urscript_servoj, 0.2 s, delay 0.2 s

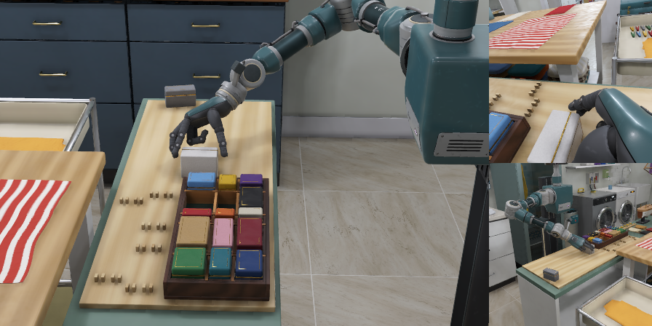R joints 84 74 -108 106 112 -14 24, 533 -189 861, 0 72 -70, 100 -1 0, 95, tips 15 -8 124, 24 102 126, 6 102 125, -10 40 66, -22 39 60. Torso joints 630. Base. Camera 411 1326 1647, 1 -88 -47, -100 -2 1
servoj([1.4617, 1.2897, -1.8810, 1.8569, 1.9575, -0.2446, 0.4249])
rq_move(2)
set_thumb([0.015, -0.008, 0.124])
set_index([0.024, 0.102, 0.126])
set_middle([0.006, 0.102, 0.125])
set_ring([-0.010, 0.040, 0.066])
set_little([-0.022, 0.039, 0.060])
set_torso([0.630])
set_base([0.000, 0.000, 0.0000])

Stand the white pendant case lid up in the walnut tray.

servoj([1.4697, 1.2838, -1.8945, 1.8613, 1.9335, -0.2342, 0.4508])
set_thumb([0.015, -0.009, 0.124])
set_little([-0.021, 0.039, 0.060])
set_base([0.000, 0.000, -0.0002])
